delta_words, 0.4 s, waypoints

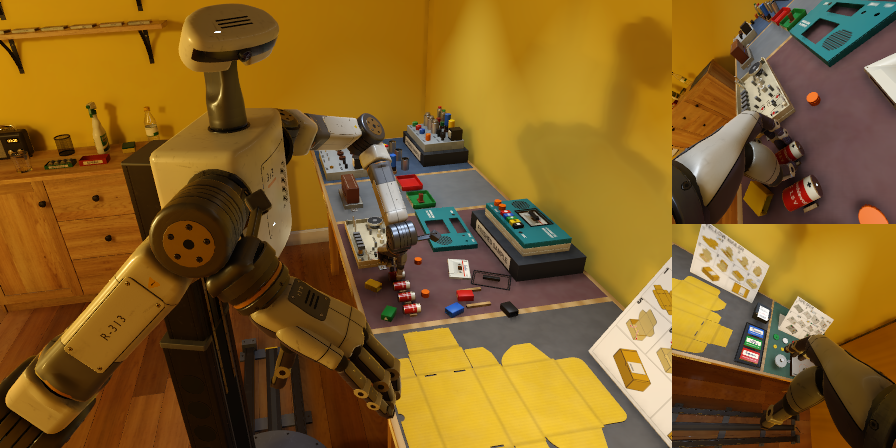R -24 400 378, 0 100 0, 99 0 -15, 96, tips 15 -12 123, 21 106 124, 4 106 125, -13 107 122, -28 104 102. L 144 868 1254, 0 100 0, 14 0 -99, 27, tips 15 -27 125, 24 -68 126, 6 -68 126, -10 -40 66, -21 -39 60. Base. Camera 891, -2 48 88, 100 5 0

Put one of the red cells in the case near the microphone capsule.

L right 0 close 19t500496499i500504499m500503499r499500500l500500499 B500500500
